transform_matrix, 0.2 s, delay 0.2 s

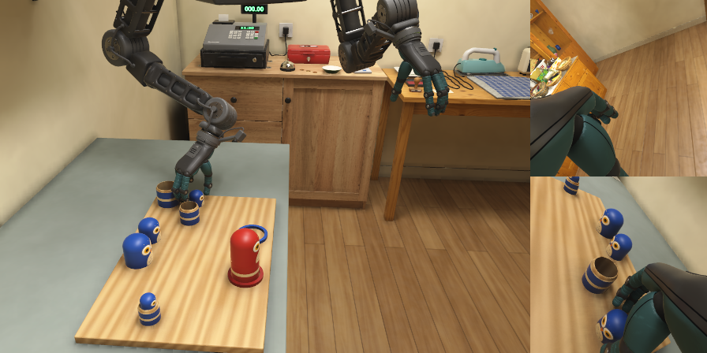R 212 -299 846, 0 1 -100, 22 -97 -1, 51, tips 15 14 125, 24 80 125, 6 80 125, -10 40 66. L 490 146 1104, 0 0 -100, -100 0 0, 96, tips 15 12 123, 21 -106 124, 4 -106 125, -13 -107 122. Base. Camera 1116 -647 1405, -75 47 -47, 52 85 1
right matrix: 0.975 0.223 -0.003 0.212 0.223 -0.975 0.010 -0.299 0.000 -0.010 -1.000 0.846; gripper: 0.051; thumb: 0.015 0.014 0.125; index: 0.024 0.080 0.125; middle: 0.006 0.080 0.125; ring: -0.010 0.040 0.066
left matrix: 0.000 -1.000 0.000 0.490 -1.000 0.000 0.000 0.146 0.000 0.000 -1.000 1.104; gripper: 0.096; thumb: 0.015 0.012 0.123; index: 0.021 -0.106 0.124; middle: 0.004 -0.106 0.125; ring: -0.013 -0.107 0.122
base: 0.000 0.000 0.000

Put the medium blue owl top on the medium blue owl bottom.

right matrix: 0.975 0.222 -0.003 0.212 0.222 -0.975 0.010 -0.299 -0.001 -0.011 -1.000 0.845; gripper: 0.042; thumb: 0.015 0.019 0.125; index: 0.024 0.075 0.125; middle: 0.006 0.075 0.125
